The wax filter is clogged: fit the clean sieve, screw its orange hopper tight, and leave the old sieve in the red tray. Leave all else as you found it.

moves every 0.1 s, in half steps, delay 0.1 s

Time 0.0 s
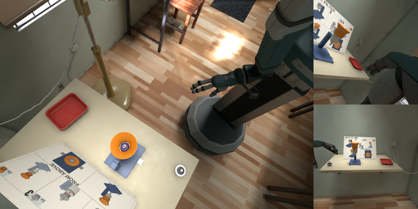C567 R567653330453588490413452490096t515488623i521606624m504606625e586537337

hold
B504500496
B513500485
B526499470
B538499456
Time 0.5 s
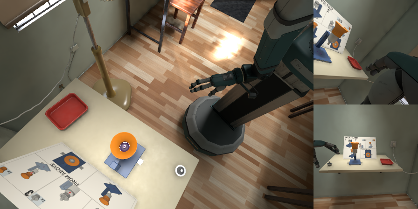C567 R564653331453588491413452493096t515488623i521606624m504606625e584537337

R496502499 B548498446
B556497436
B562496429
R496502501 B564496428
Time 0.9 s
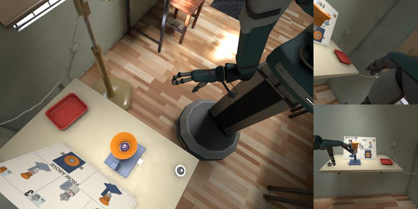C567 R543653338452588500413452508096t515488623i521606624m504606625e566537340

B563496430
B559496434
B553497441
B544498452
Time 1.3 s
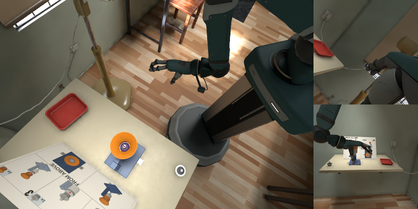C567 R519653350453588510416452526096t515488623i521606624m504606625e543537348

B533498463
R504498501 B521499476
hold
R504498499
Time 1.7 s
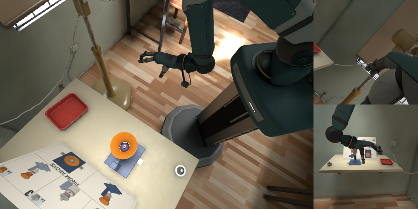C567 R509653358455588514419452534096t515488623i521606624m504606625e530537354

hold
hold
hold
hold
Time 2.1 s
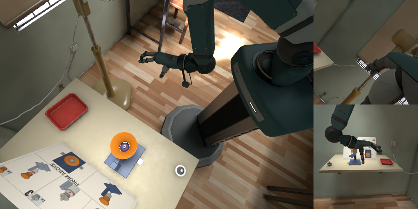C567 R510653357454588514419452534096t515488623i521606624m504606625e530537354

hold
R490492490482504497500t500501500i500499500
R474484479463510493500t500506502i500496501m500498500
R461474468441520487500t500504501m500495500
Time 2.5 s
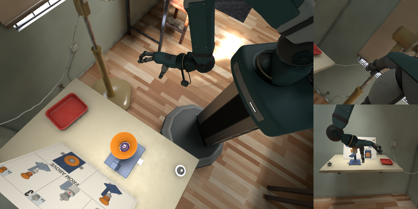C567 R508652356456589507419457540096t515489623i521604625m504606625e531535353

R451468458428528480500t500508501i500493501m500495500
R444464451423536475500i500494500m500495500
R443462444426542472500i500495500m500490500
R446462439431548468500t500503500i500496500m500495500
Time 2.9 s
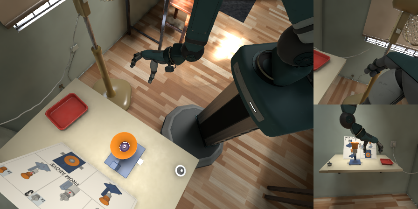C567 R497645345465589469429497571086t515497625i521596625m504600625e541515344

R454464432435554465500t500509500i500495500m500491500
R462464422442558463500t500504500i500495500m500495500
R472464411450560462500t500508500i500491500m500490500
R484466403458560464500t500503500i500497500m500499500
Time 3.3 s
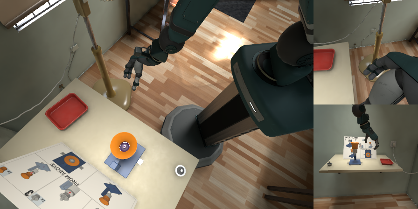C567 R488637329467576443467547582072t515503625i521591625m504590625e551505333

R495468399468558467500t500512500i500493500m500497500
R503470397475554469500t500507500m500495500
R512472394483550472500t500510500i500490500m500489500
R517474391489546473500t500502500i500495500m500488500
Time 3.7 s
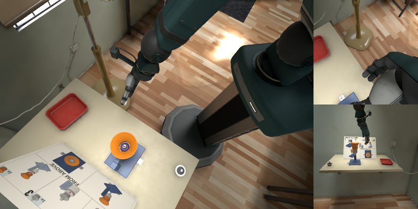C567 R486630308460571442515568572056t515513625i521583625m504584625e556501323

R519474390493546474500t500508500i500491500m500491500
R519476392496546477500t500508500i500495500m500495500
R517478399500542480500t500508500i500495500m500495500
R513482421503534484500i500494500m500495500
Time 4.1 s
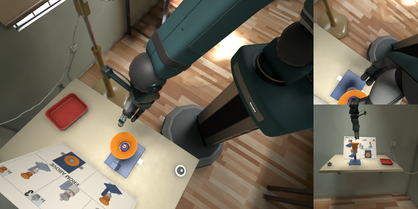C567 R490624285454576454550565557038t515521625i521574626m504573625e559501312

R508490447504524489500t500504499m500498500
R505496474t501511497i500491498m500496499
R501500492500502498500t500501500i500499500m500499500
hold
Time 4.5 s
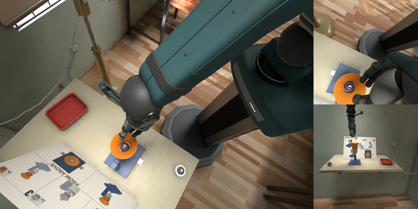C567 R491622276453580462562560550023t516529623i521566625m504569625e559502306

Rt499495501
R502504502
R507518505500502500500
R513534509
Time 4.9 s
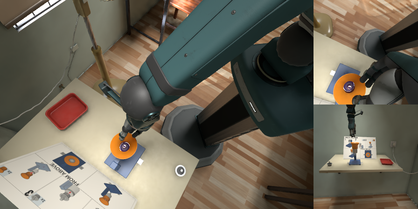C567 R491623276453580462562560550029t515525624i521569626m504569625e559502306

R520556512500504500500
R526574515500506500500t500501500i500499500
R515572509t500505499i500496499m500498499
R502560500500504500500t500505500i500495500m500495500
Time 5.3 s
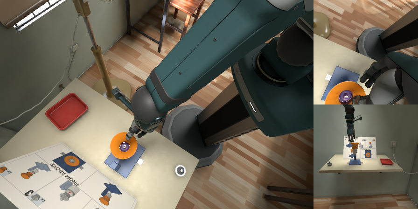C567 R496636279452580464564560548028t515525624i521568625m504569625e555506304

R491544492i500495500
R488530490t500503500m500496500
R491516494t501507498i500495498m500498499
Rt500501500i500499500m500499500
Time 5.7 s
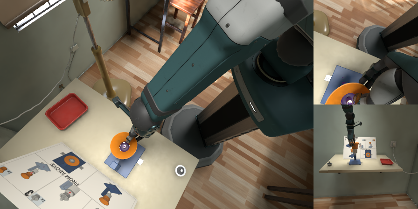C567 R494644277452580464564560547018t515530624i521563625m504564625e548512301

R500500500t500504499i500497499m500498499
Rt500508498i500494499m500497499
Rt500497501i500502501m500501501
Rt500499500i500501500m500500501
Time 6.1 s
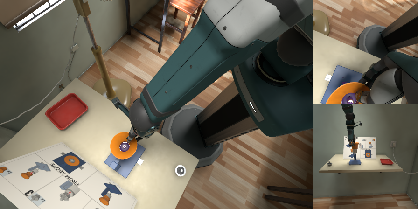C567 R494645277452580464564560547007t516537622i521557624m504561624e548513301

Rt500496502i500502501m500501501
Rt500505499i500496499m500498499
Rt500502501i500497501m500495500
Rt500503500i500497500
Rt500502501i500497501m500496501
